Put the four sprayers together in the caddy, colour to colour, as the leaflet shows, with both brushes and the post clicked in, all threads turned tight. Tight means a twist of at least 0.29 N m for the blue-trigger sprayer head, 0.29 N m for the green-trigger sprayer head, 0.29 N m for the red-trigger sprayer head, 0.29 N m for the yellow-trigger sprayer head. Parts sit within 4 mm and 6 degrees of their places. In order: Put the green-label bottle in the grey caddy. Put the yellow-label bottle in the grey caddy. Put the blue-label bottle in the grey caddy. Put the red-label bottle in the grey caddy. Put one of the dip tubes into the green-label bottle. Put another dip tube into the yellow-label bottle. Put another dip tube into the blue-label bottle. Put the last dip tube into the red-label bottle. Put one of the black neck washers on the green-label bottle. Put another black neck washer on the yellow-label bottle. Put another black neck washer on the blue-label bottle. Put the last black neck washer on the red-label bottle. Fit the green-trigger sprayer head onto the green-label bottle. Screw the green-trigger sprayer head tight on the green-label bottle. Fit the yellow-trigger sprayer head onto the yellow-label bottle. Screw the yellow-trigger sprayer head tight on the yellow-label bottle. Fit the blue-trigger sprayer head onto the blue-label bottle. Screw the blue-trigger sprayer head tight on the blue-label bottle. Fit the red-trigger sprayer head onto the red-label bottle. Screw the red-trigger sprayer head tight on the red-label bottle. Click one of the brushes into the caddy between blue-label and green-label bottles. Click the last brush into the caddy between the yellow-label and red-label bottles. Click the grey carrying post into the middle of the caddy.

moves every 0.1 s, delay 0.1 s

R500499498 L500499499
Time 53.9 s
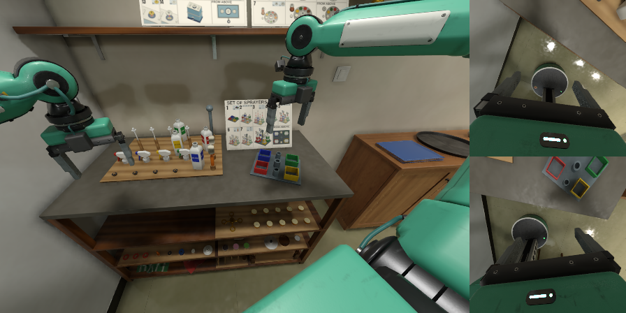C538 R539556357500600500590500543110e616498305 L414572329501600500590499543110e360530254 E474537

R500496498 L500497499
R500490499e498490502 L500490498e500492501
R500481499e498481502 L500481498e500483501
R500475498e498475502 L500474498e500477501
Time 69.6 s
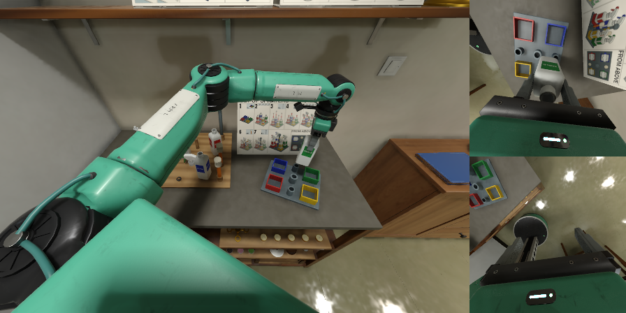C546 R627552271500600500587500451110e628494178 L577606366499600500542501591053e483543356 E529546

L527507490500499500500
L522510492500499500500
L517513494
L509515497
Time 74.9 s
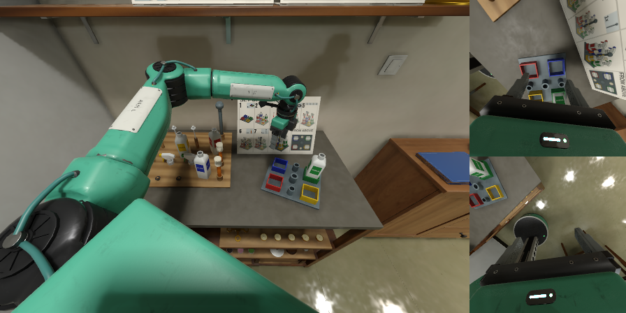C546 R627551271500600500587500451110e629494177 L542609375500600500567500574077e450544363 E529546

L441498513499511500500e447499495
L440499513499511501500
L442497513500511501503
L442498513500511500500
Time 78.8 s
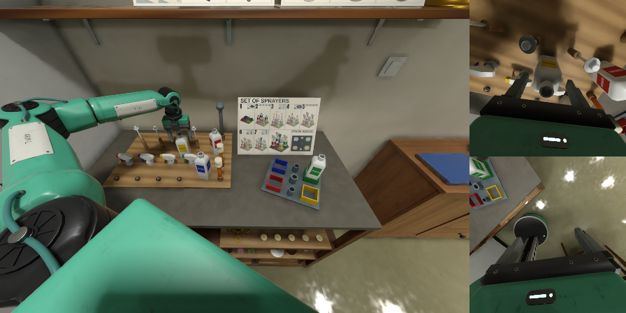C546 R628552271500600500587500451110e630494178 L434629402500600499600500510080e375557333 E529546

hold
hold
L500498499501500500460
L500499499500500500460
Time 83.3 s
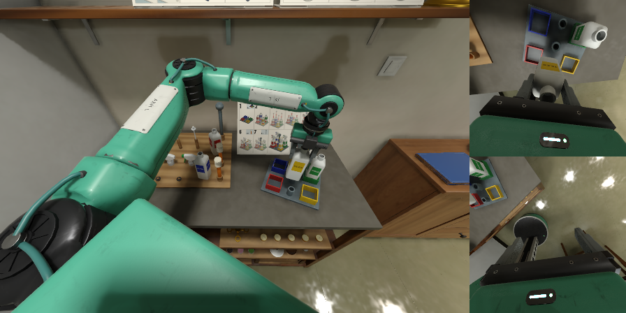C546 R627552271500600500587500451110e629494178 L561605346500600500594500467053e470542360 E529546

L531508486501503499500
L527509487500503500500
L521511490
L516514492500502499500
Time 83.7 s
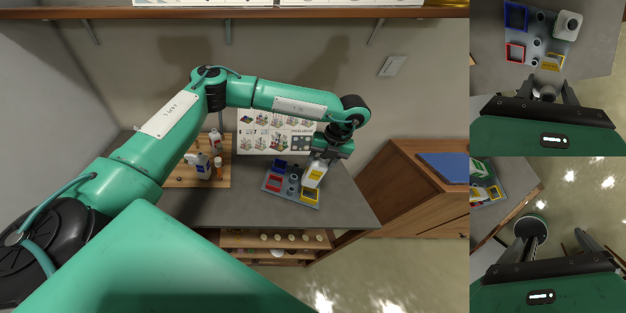C546 R627552271500600500587500451110e629494178 L575609340500600500593500462053e484545356 E529546

L508515495
L502515498
L499513500500500500500
L498512500
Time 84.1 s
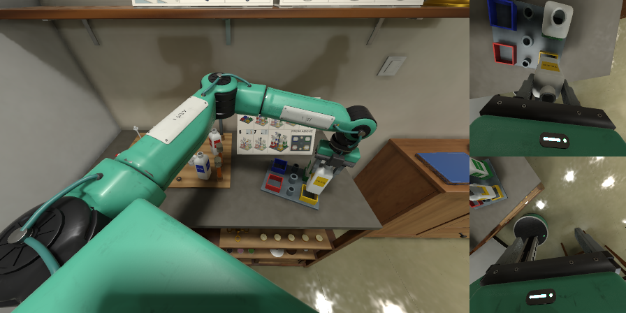C546 R627552271500600500587500451110e628494178 L580616338500600500592500461053e489549354 E529546

L498507499
hold
hold
L498499500
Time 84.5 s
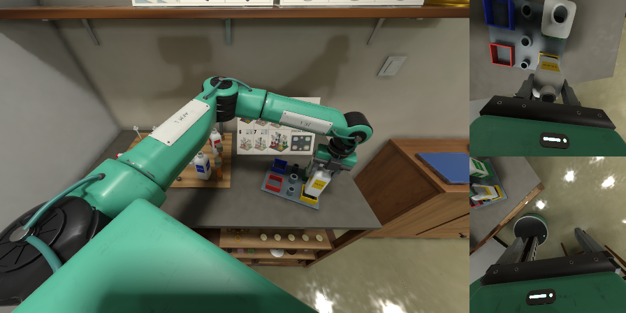C546 R627552271500600500587500451110e628494178 L580619338500600500592500461053e489551354 E529546

hold
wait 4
L497499500
hold
hold
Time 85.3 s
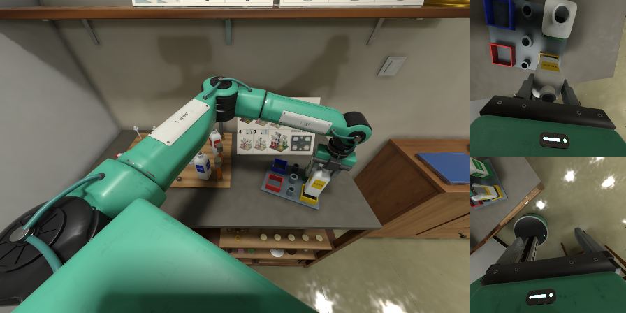C546 R627552271500600500587500451110e628494178 L579619338500600500592500461053e489551354 E529546

hold
L498505499e503502499
L498512499e503504499
L498518499
L499519499
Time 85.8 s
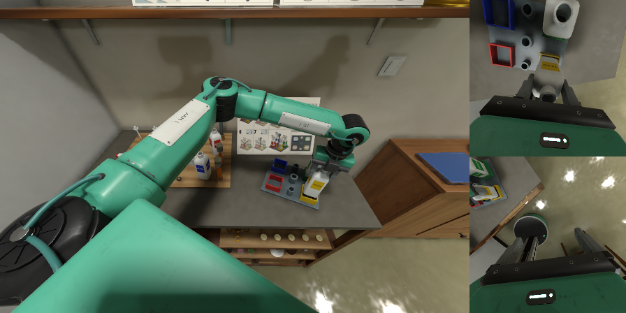C546 R627552271500600500587500451110e629494178 L579622338500600500592500461053e489551354 E529546

L499521500
L499518500
L498511500
L498503499
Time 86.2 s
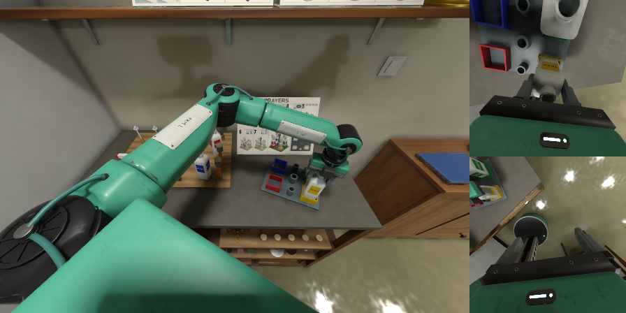C546 R627552271500600500587500451110e628494178 L579630338500600500592500461053e490556354 E529546

hold
hold
L499500500500500500524
hold
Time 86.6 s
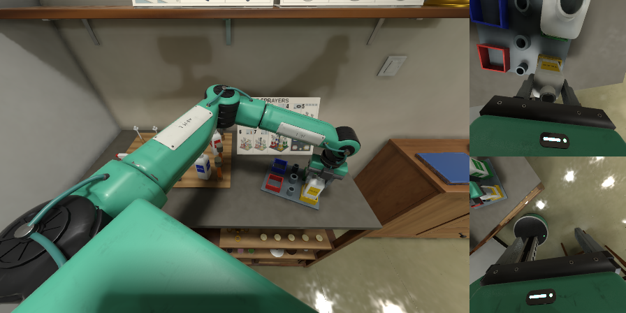C546 R627552271500600500587500451110e629494178 L579631338500600500592500461053e490556354 E529546

hold
hold
hold
hold
L498488499
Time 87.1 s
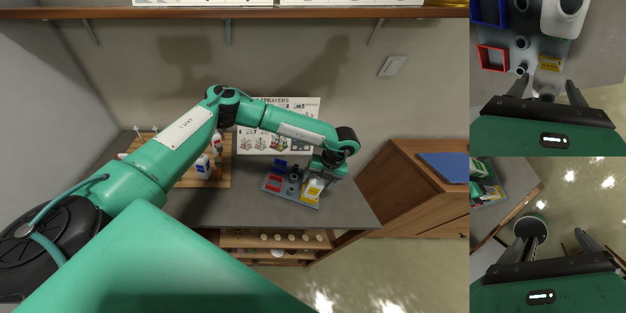C546 R627552271500600500587500451110e629494178 L579631338500600500592500461077e490556354 E529546

L498476499
L499464499
L496459500
L482461504
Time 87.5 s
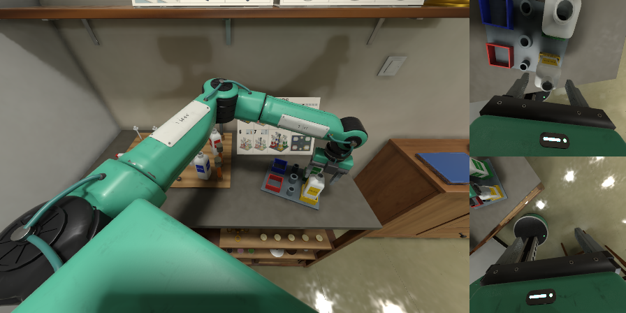C546 R627552271500600500587500451110e629494178 L579621338500600500592500461077e489552354 E529546

L465470508500499500500
L451483512
L445491514500498500500
L444497514e447496512
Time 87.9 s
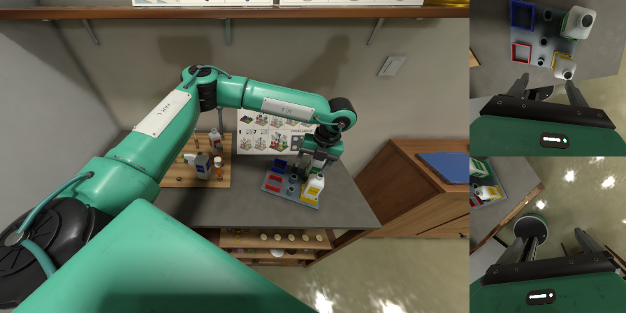C546 R627552271500600500587500451110e628494178 L565610342500600500592500462077e477545359 E529546

L443498514500498500500e446496509
L444499513500498501500e446498506
L443499513499497501500e445500503
L444499514
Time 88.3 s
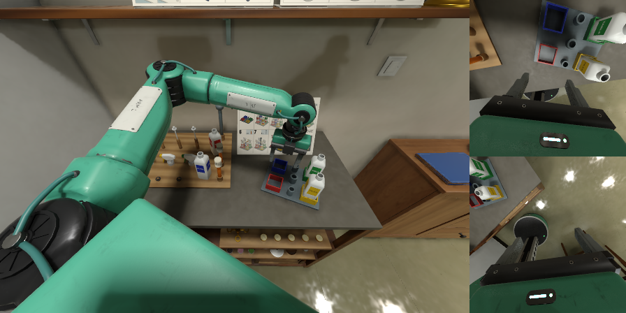C546 R627552271500600500587500451110e629494178 L542610348500600501593500464077e454543363 E529546

L443498514500498500500
L443499514500498500500
L443498513500498501500
L444498513500498501500e448503487
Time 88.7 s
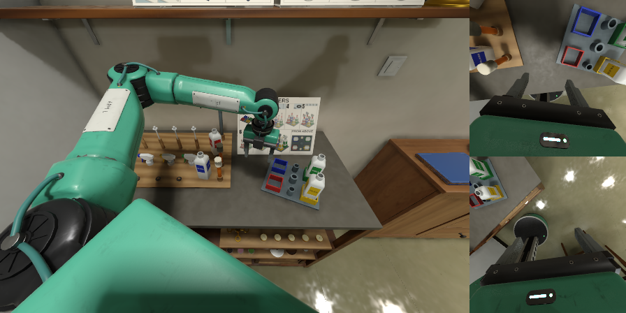C546 R627552271500600500587500451110e629494178 L519609354501600500594499467077e430544362 E529546

L444498513500498501500e445501483
L444498513500498500500
L444498513500498500500
L444498514500498501500
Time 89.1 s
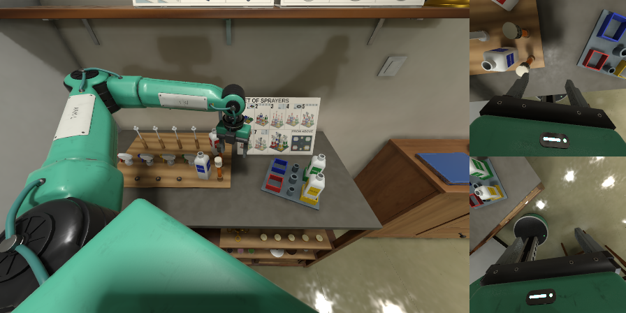C546 R628552271500600500587500451110e629494178 L496609359501600500595499470077e407546355 E529546

L446498513500498501500
L449498512500498500500
L453500511500498500500
L459505509
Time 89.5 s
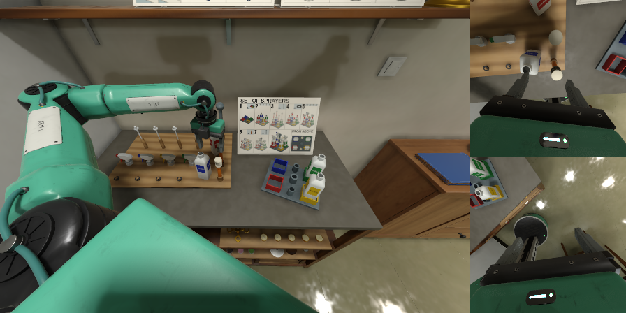C546 R628552271500600500587500451110e629494178 L474608365501600500596499473077e386550343 E529546

L467509507500499501500
L481512504500499501500
L494512501
L500508500
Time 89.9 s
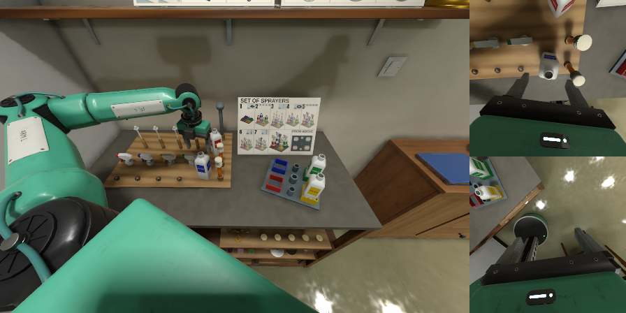C546 R628552271500600500587500451110e630494178 L463613368500600500597500474077e377553335 E529546

hold
L500499499
hold
hold
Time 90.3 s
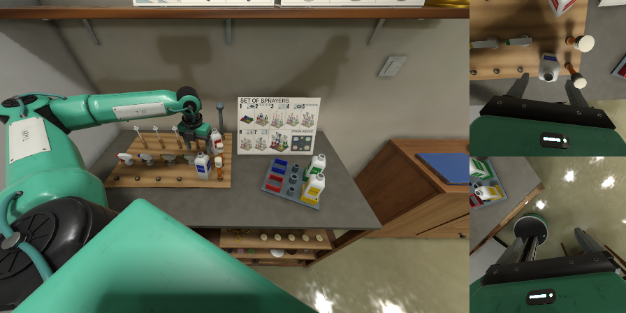C546 R628552271500600500587500451110e629494178 L463614368500600500597500474077e377554335 E529546

hold
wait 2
Le502495501
L501499499
hold
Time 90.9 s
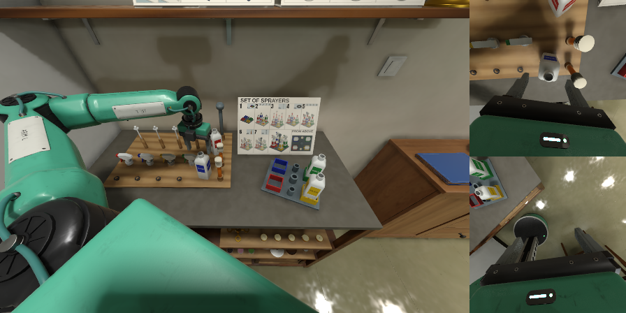C546 R628552271500600500587500451110e629494178 L463614368500600500597500474077e377553335 E529546

hold
hold
L500512498500499500500
L501524498500498500500
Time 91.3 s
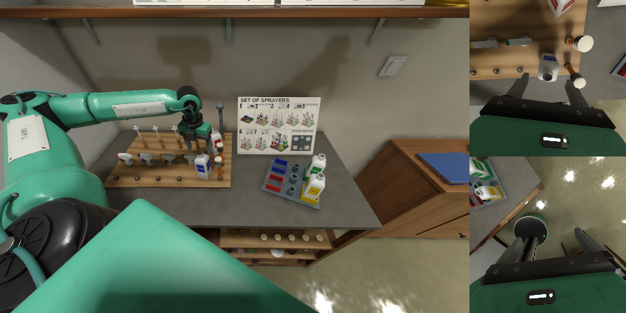C546 R628552271500600500587500451110e629494178 L464614368500600500597500474077e377552335 E529546

L501532498500498500500
L502533499
L501528499
L500520499
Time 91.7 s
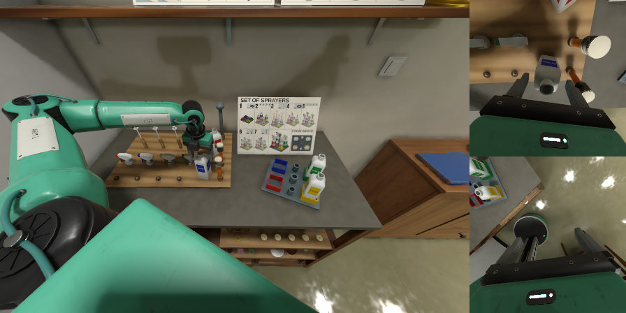C546 R628552271500600500587500451110e629494178 L464627368500600500597500476077e379555337 E529546

L500510499
hold
hold
L500498499500499500460
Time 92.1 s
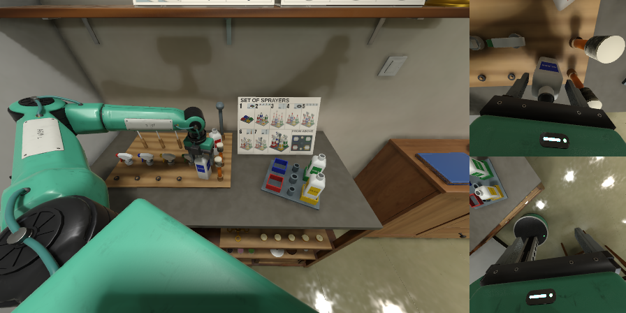C546 R628552271500600500587500451110e629494178 L464631368500600500597500476077e379556338 E529546

L499499499500499500460
L499499499500500500460
L499499499500500500490
L500499499500500500490
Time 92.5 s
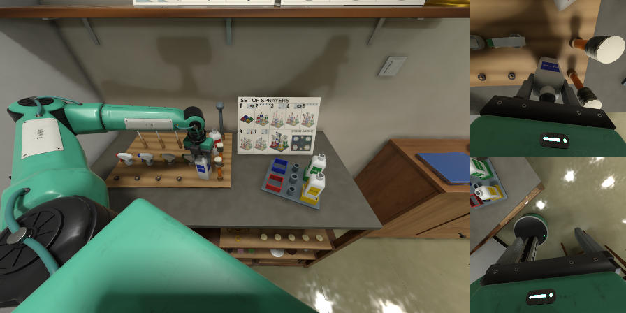C546 R628552271500600500587500451110e629494178 L464631368500600500597500477053e379556337 E529546

L500499499500500500490
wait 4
L500490499
L500478499
L502461499
L504448499
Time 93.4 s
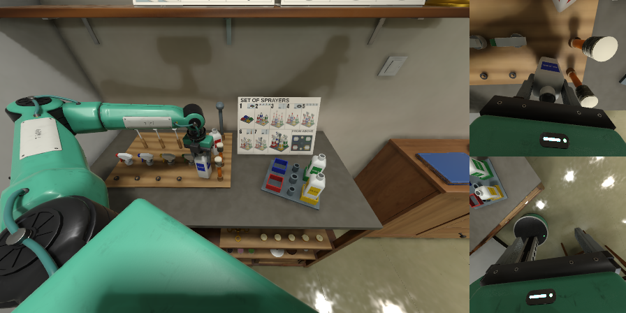C546 R628552271500600500587500451110e629494178 L464627368500600500597500477053e379555337 E529546

L506442499500501500500e503484502
L508441499
L512443500
L518447501500501500500
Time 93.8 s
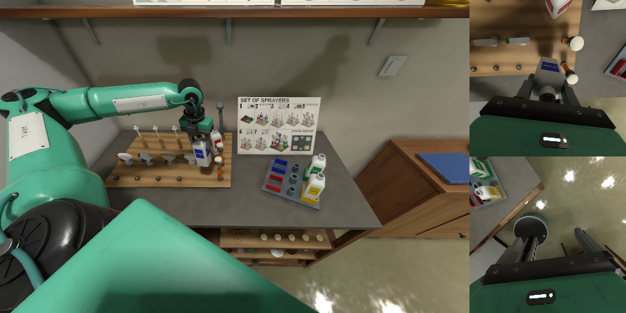C546 R628552271500600500587500451110e629494178 L467605368500600500597500476053e379550337 E529546

L533460503500502500500
L547476504500503500500
L556491505500503500500e550483531
L558500506500503500500e551484528
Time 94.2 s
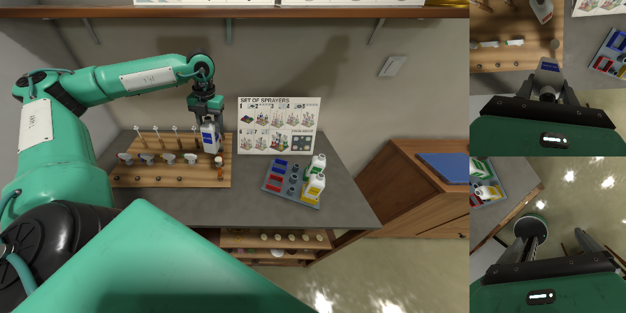C546 R628552271500600500587500451110e630494178 L480588370500600500596500474053e391543346 E529546

L557507506501503500500
L556511505501503499500
L555515505501503499500
L555518506500503499500
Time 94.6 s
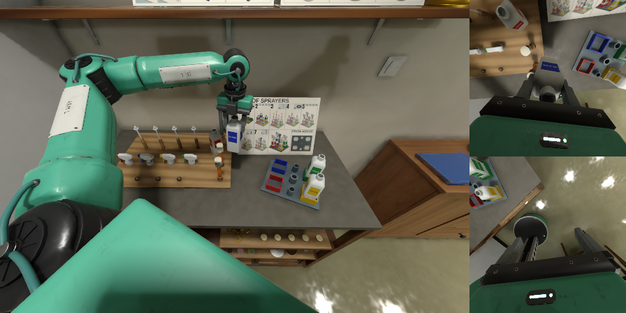C546 R628552271500600500587500451110e629494178 L503591372500600500595500470053e412539356 E529546

L555520506500503500500
L555521506501503499500e555505511
L552519505501503499500e551504507
L548518505501503499500
